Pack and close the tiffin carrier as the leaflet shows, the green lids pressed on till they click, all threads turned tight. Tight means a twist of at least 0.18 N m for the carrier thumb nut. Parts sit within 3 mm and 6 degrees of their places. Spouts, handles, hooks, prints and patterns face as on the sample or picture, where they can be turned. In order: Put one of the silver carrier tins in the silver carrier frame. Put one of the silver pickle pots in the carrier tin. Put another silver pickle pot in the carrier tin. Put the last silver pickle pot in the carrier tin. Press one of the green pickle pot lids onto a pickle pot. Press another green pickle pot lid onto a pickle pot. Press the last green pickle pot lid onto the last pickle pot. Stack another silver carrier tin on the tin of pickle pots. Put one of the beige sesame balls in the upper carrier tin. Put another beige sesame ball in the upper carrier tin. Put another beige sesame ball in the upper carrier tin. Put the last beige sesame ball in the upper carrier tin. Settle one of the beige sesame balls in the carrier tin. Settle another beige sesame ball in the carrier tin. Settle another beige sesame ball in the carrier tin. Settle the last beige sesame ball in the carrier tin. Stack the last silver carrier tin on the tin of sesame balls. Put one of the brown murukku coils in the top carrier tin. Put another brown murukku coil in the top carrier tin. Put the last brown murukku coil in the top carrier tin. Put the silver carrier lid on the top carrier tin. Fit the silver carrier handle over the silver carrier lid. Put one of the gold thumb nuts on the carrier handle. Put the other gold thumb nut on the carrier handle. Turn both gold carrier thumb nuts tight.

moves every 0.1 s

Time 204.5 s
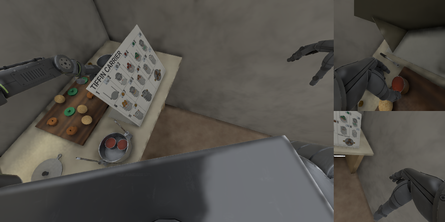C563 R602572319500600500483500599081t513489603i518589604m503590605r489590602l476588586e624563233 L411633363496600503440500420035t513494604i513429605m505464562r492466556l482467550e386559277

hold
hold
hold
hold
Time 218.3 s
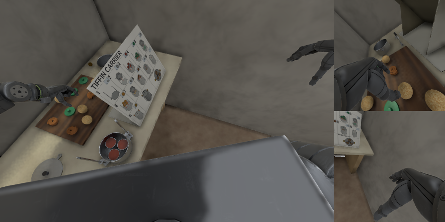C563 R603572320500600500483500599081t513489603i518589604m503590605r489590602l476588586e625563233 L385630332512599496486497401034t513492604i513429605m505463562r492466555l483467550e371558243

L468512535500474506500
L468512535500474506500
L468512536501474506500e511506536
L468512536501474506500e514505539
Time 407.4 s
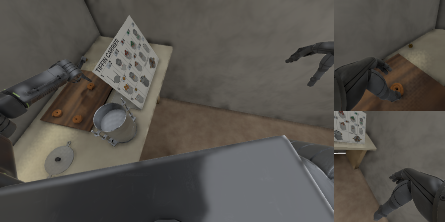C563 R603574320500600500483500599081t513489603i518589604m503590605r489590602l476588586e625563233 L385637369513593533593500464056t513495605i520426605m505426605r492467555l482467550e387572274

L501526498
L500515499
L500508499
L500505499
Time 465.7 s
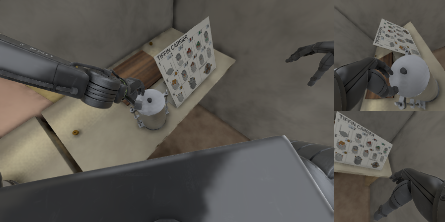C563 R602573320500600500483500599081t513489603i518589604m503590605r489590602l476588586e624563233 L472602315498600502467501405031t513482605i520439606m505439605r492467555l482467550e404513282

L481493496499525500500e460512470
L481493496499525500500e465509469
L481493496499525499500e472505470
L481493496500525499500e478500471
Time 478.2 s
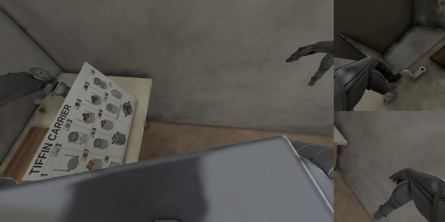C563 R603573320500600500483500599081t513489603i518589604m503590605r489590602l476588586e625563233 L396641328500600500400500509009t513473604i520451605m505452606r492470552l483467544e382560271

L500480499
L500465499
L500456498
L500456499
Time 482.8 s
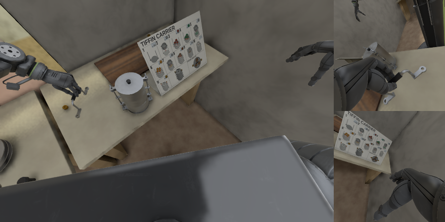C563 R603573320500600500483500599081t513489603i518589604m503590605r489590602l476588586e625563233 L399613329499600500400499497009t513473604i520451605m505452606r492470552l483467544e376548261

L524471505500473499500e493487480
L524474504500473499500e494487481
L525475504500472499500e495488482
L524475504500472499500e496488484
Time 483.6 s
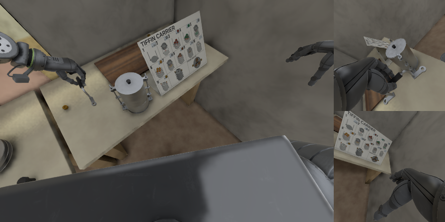C563 R602573320500600500483500599081t513489603i518589604m503590605r489590602l476588586e625563233 L414598332499600500418499443009t513473604i520451605m505452606r492470552l483467544e373540251

L525474504500472499500
L524475505500472499500
L525476505501472499500
L526478505501472499500e505487507
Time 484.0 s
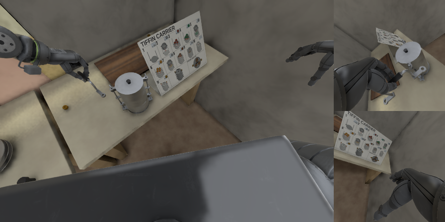C563 R602573320500600500483500599081t513489603i518589604m503590605r489590602l476588586e625563233 L421590334499600500438499422009t513473604i520451605m505452606r492470552l483467544e374537251

L527481505501472499500
L529484505501472499500
L530488506500472499500
L532492506500472499500
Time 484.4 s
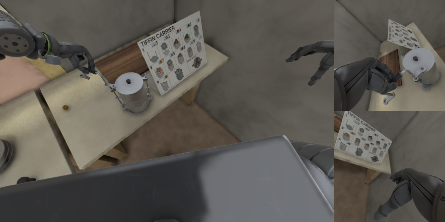C563 R602573320500600500483500599081t513489603i518589604m503590605r489590602l476588586e625563233 L430585336499600500463500407009t513473604i520451605m505452606r492470552l483467544e376532255

L533495507500472499500
L534497507501472500500
L534498506501472500500
L534498506501472500500
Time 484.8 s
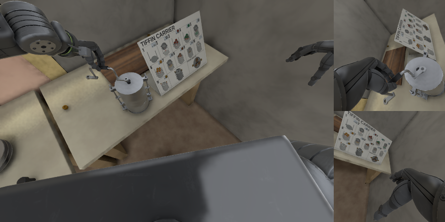C563 R602573320500600500483500599081t513489603i518589604m503590605r489590602l476588586e625563233 L440584338499600499491499400009t513473604i520451605m505452606r492470552l483467544e382526264

L534498506501472499500e535480539
L534498506501472499500e541476538
L533498506501473500500e544477537
L531499506501475500500e544481534
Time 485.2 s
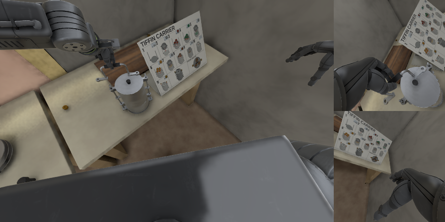C563 R602573320500600500483500599081t513489603i518589604m503590605r489590602l476588586e625563233 L450584340500600500520500402009t513473604i520451605m505452606r492470552l483467544e394519276

L524501504500480500500
L515504502500487500500
L508505501500492500500
L503505500e511496506
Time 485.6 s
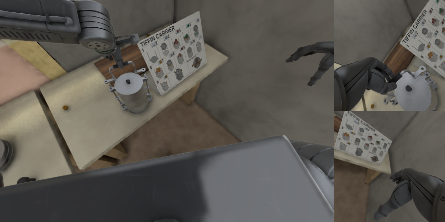C563 R602574320500600500483500599081t513489603i518589604m503590605r489590602l476588586e624563233 L456585341500600500537500407009t513473604i520451605m505452606r492470552l483467544e402517283

L502504499e510493503
L501503499500498500500e510490501
Le507493500
L500500499
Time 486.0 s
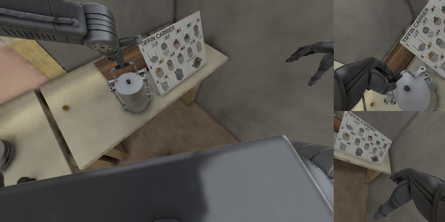C563 R602573320500600500483500599081t513489603i518589604m503590605r489590602l476588586e624563233 L457586342499600500539500408009t513473604i520451605m505452606r492470552l483467544e405514283

hold
hold
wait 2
L499500498500502500500
L499501497500503500500
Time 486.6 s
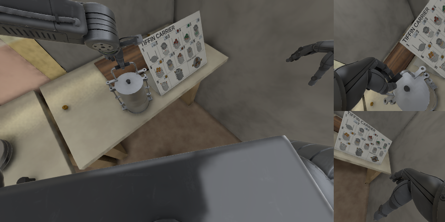C563 R602573320500600500483500599081t513489603i518589604m503590605r489590602l476588586e624563233 L457586342499600500539500408009t513473604i520451605m505452606r492470552l483467544e406514283

L498504497500504500500
L498506497
L499509498
L499510498
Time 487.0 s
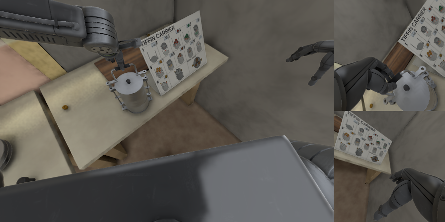C563 R602573320500600500483500599081t513489603i518589604m503590605r489590602l476588586e624563233 L457588341499600500536500407009t513473604i520451605m505452606r492470552l483467544e405515283

L500511499
L499510499
L499507499501500500500
hold
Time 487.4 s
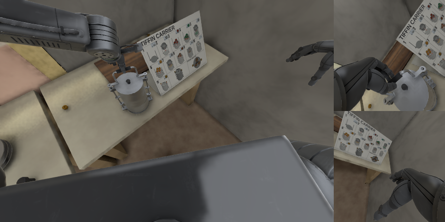C563 R602573320500600500483500599081t513489603i518589604m503590605r489590602l476588586e624563233 L457591341499600500536500407009t513473604i520451605m505452606r492470552l483467544e405517284

hold
hold
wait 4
L498500498
hold
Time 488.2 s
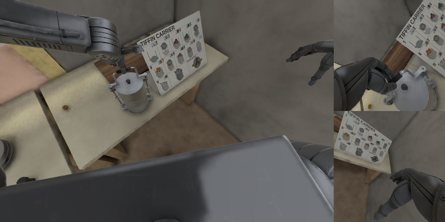C563 R602573320500600500483500599081t513489603i518589604m503590605r489590602l476588586e624563233 L457592341499600500536501407009t513473604i520451605m505452606r492470552l483467544e405517284

hold
L499499499
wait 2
L499503499
L499506499
L499509498
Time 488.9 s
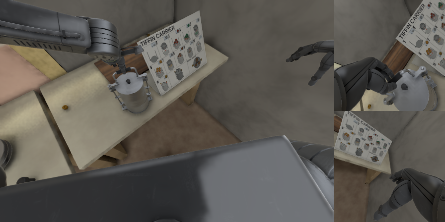C563 R602573320500600500483500599081t513489603i518589604m503590605r489590602l476588586e624563233 L456592341499600500536500407009t513473604i520451605m505452606r492470552l483467544e405517285

L499508499
L499506499
hold
hold
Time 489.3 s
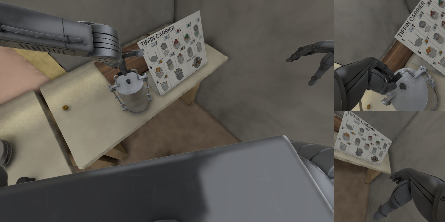C563 R602573320500600500483500599081t513489603i518589604m503590605r489590602l476588586e624563233 L456595341499600500536500407009t513473604i520451605m505452606r492470552l483467544e405519286

hold
Lt501487496i499506498m500507497r500501501
Lt500496499i500502499m500502499
Lt500501500i500499500m500499500r500499500
Lt500501500i500499500r500499499
Lt500502500i500498500m500498500
Lt500502500i500498500m500498500
Lt500505500i500494500m500493500r500500501l500500501
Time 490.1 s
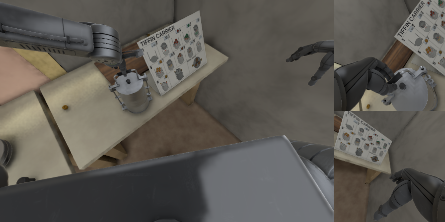C563 R602573320500600500483500599081t513489603i518589604m503590605r489590602l476588586e624563233 L456595341499600500536500407015t513476605i520448605m505449606r492469552l483467544e405519286

Lt500508500i500491500m500490500r500498502l500500502
Lt500505500l500501503
Li500495500l499499504
Ll500500503
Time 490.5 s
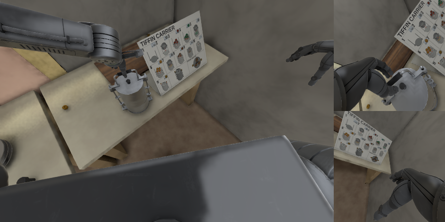C563 R602573320500600500483500599081t513489603i518589604m503590605r489590602l476588586e624563233 L456595341499600500536500407030t513482605i520440605m505440606r492468554l482467548e405519286

Lr499499501
L499498498r499499502l500500502
L499489498r499499501l500500501e501492496
L496479498500501500500r500499501e498487491
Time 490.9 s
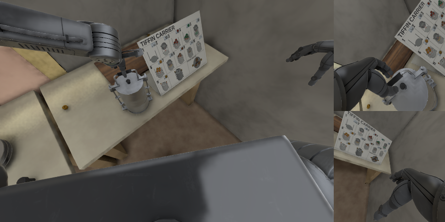C563 R602573320500600500483500599081t513489603i518589604m503590605r489590602l476588586e624563233 L456594341499600500536500407030t513482605i520440605m505439606r491467555l482467550e405518285

L482474497500503500500
L465476496500506500500
L449493494500508500500e454513464
L438512494500510500500e447532462
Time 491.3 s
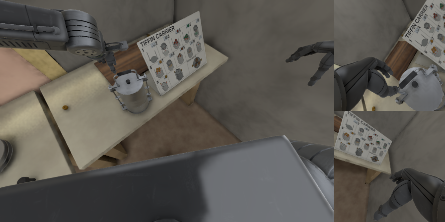C563 R602573320500600500483500599081t513489603i518589604m503590605r489590602l476588586e624563233 L446588341499600500530500405030t513482605i520440605m505439606r492466556l482467550e397517278

L433528494500511500500e445549461
L431536494500511500500e448554457
L431539493500511500500e455554455
L431540492500511500500e462549452
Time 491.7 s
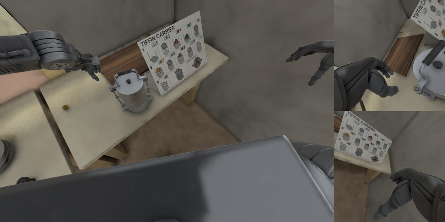C563 R603573320500600500483500599081t513489603i518589604m503590605r489590602l476588586e625563233 L427598339500600500519500402030t513482605i520440605m505439606r492466556l482467550e381531266

L431540492501511500500e470543453
L430540492501511500500e477537456
L430540493501511500500e483534461
L430540493500511500500
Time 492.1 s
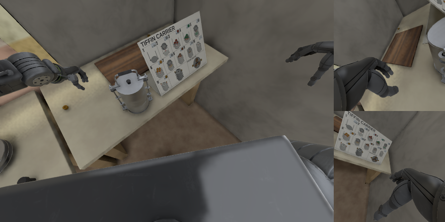C563 R602573320500600500483500599081t513489603i518589604m503590605r489590602l476588586e625563233 L406611338500600500507500400030t513482605i520440605m505439606r492466556l482467550e373544252

L431540493500510500500
L431540493501510501500
L431540493501511501500
L431539493501511501500
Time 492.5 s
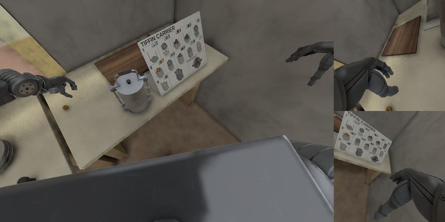C563 R602573320500600500483500599081t513489603i518589604m503590605r489590602l476588586e625563233 L385624336501600499496499400030t513482605i520440605m505439606r492466556l482467550e371550246

L431539493501511501500
L431539494501511501500
L436542495501510501500
L445543496501509500500
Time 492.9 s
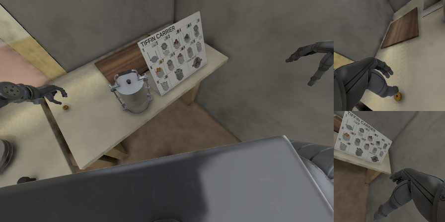C563 R603573320500600500483500599081t513489603i518589604m503590605r489590602l476588586e625563233 L365636335501600499485499401030t513482605i520440605m505439606r492466556l482467550e372556248

L462539496
L479531497502504500500
L491521498
L497513499501501501500
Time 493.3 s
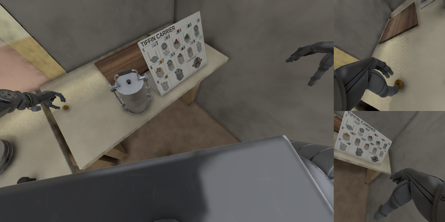C563 R603573320500600500483500599081t513489603i518589604m503590605r489590602l476588586e625563233 L357646334501600500480501402030t513482605i520440605m505439606r492466556l482467550e374565252

hold
L500504500
hold
L500501499
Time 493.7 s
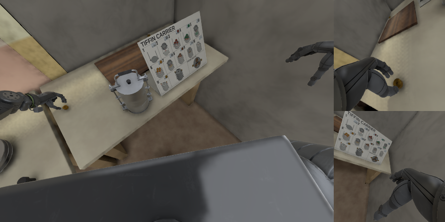C563 R603573320500600500483500599081t513489603i518589604m503590605r489590602l476588586e625563233 L357647334500600500480500402030t513482605i520440605m505439606r492466556l482467550e374566253

hold
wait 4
L502499500
hold
hold
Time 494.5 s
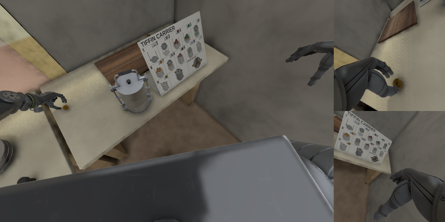C563 R603573320500600500483500599081t513489603i518589604m503590605r489590602l476588586e625563233 L357647334500600500480500402030t513482605i520440605m505439606r492466556l482467550e374566253

hold
hold
L501506499t500502500i500498500m500498500
L501512498
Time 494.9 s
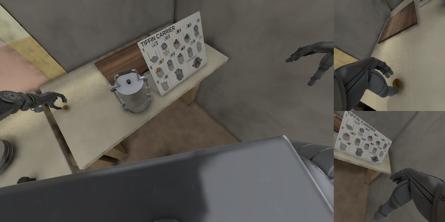C563 R603573320500600500483500599081t513489603i518589604m503590605r489590602l476588586e625563233 L357648334500600500480500402031t513483605i520439605m505439606r492466556l482467550e374566253

L501517498
L501518498
L500513499
hold
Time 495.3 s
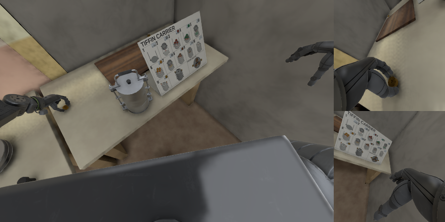C563 R603573320500600500483500599081t513489603i518589604m503590605r489590602l476588586e625563233 L358653334500600500480500402034t513484605i520438605m505438606r492466556l482467550e376570254

hold
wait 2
Lt500496500i500503500m500504500
Lt500494500i500505500m500506500
Lt500494500
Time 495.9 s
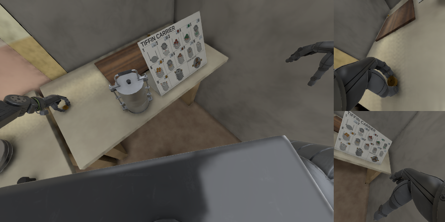C563 R603573320500600500483500599081t513489603i518589604m503590605r489590602l476588586e625563233 L357653334500600500480500402028t513481605i520440605m505440606r492466556l482467550e376570255

Lt500495500i500505500m500506500
Lt500495500i500505500m500506500
Lt500498500i500505500m500506499
Lt500500499i500505500m500501499
